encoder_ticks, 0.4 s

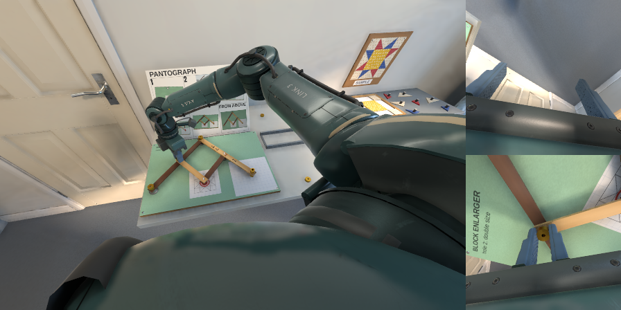R joints 93 16 -119 69 -76 65 130, 547 -101 54, 0 0 -100, -99 -17 0, 18. L joints 125 69 -105 100 -75 106 -149, 415 379 330, 0 0 -100, 0 100 0, 110. Torso joints 445. Base. Head -35 49. Camera 93 -44 530, 54 -37 -75, -57 -82 0
3102,2226,696,2828,1179,2788,3524,18,3471,2832,857,3182,1197,3251,357,110,445,0,0,2048,1654,2603

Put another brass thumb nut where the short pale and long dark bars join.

3105,2220,687,2824,1187,2784,3713,0,3471,2831,857,3181,1197,3251,356,110,445,0,0,2048,1654,2603
